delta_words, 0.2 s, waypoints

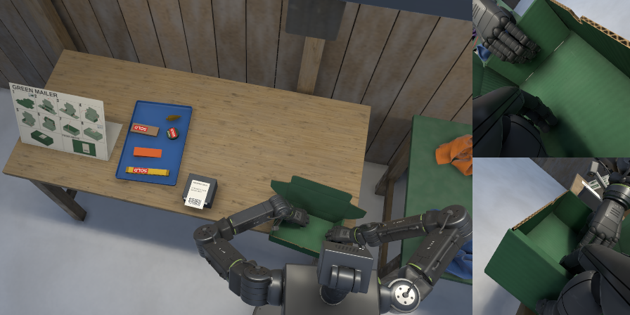R 351 1760 454, -5 100 -4, -94 -4 34, 18, tips 13 31 104, 17 61 104, 4 61 104, -11 61 102, -23 59 91. L 198 1776 544, -7 99 14, -97 -10 21, 40, tips 12 -14 105, 18 -66 105, 4 -65 105, -11 -66 102, -23 -67 92. Base. Camera 2594, -2 90 43, 100 2 0

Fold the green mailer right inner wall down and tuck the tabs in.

R right 5 down 4 away 2 tipaway 2 cw 1 tipleft 2 close 16t504532482i500483496m500492498r500495499l500500500 L right 2 down 9 near 1 tipaway 1 cw 1 tipleft 1 open 5t501499500i502490501m500500501r500499500l500500500 B500500500
